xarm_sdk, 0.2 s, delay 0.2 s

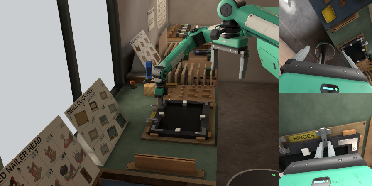R 661 -197 37, 1 0 -100, -25 -97 0, 15. L 461 422 466, -1 0 -100, 56 -83 0, 110. Base. Camera 745 1369 821, 2 -91 -41, -100 0 -6
right.set_servo_cartesian([661.2, -196.9, 37.0, 179.9, -0.4, -14.6])
right.set_gripper_position(116)
left.set_servo_cartesian([460.6, 421.6, 466.1, -180.0, 0.4, 33.8])
left.set_gripper_position(850)
base.move(0.0, 0.0, 0.0)

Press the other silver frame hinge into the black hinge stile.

right.set_servo_cartesian([660.3, -196.6, 35.0, 179.8, -0.1, -14.1])
right.set_gripper_position(262)
left.set_servo_cartesian([463.0, 421.1, 465.9, -179.9, 0.4, 33.8])
base.move(0.1, 0.0, 0.0)
